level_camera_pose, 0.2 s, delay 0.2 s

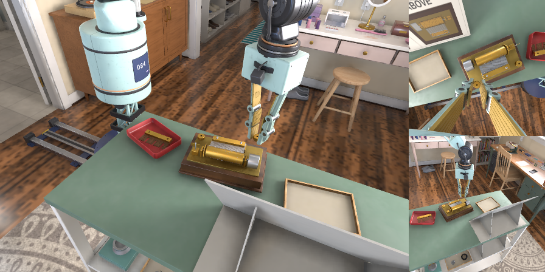R 171 460 560, 0 100 0, -68 0 73, 21. Base. Camera 576, 3 65 76, 100 -4 0
R543615390500600500432500573021 B500500500

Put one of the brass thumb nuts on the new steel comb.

R535614391500600500403500522015
